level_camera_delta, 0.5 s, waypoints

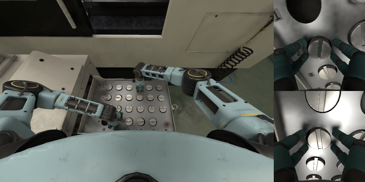R 21 657 379, 0 100 -1, 10 -1 -99, 50, tips 19 -33 131, 19 33 131, -19 33 131, -19 -33 131. L -137 657 109, 0 100 0, 31 0 95, 50, tips 19 33 131, 19 -33 131, -19 -33 131, -19 33 131. Base. Head 0 62. Camera 697, 0 88 47, 100 0 0

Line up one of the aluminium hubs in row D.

R500501500500500500490t500505500i500495500m500495500r500505500 L500501500500500500490t500495500i500505500m500505500r500495500 B500500500
